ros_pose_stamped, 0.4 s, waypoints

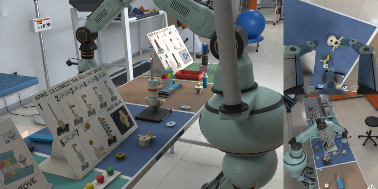R 597 38 125, 10 0 -100, -26 -97 -2, 69, tips 0 -42 147, 37 21 147, -37 21 146. Base. Camera -329 1204 590, 46 -83 -32, -88 -47 -5
pose: {position: {x: 0.5966, y: 0.0382, z: 0.1252}, orientation: {x: -0.990, y: 0.130, z: -0.047, w: 0.006}}
gripper: {position: 0.0686}
thumb: {thumb_x: 0.0000, thumb_y: -0.0424, thumb_z: 0.1465}
index: {index_x: 0.0367, index_y: 0.0207, index_z: 0.1469}
middle: {middle_x: -0.0368, middle_y: 0.0210, middle_z: 0.1463}
base: {forward: 0.0000, left: 0.0000, turn_left: 0.000}

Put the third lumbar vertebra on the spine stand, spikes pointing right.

pose: {position: {x: 0.5983, y: 0.0468, z: 0.0291}, orientation: {x: -0.987, y: 0.160, z: 0.003, w: 0.000}}
gripper: {position: 0.0687}
thumb: {thumb_x: 0.0000, thumb_y: -0.0426, thumb_z: 0.1466}
index: {index_x: 0.0370, index_y: 0.0209, index_z: 0.1469}
middle: {middle_x: -0.0367, middle_y: 0.0208, middle_z: 0.1464}
base: {forward: -0.0001, left: 0.0001, turn_left: 0.000}
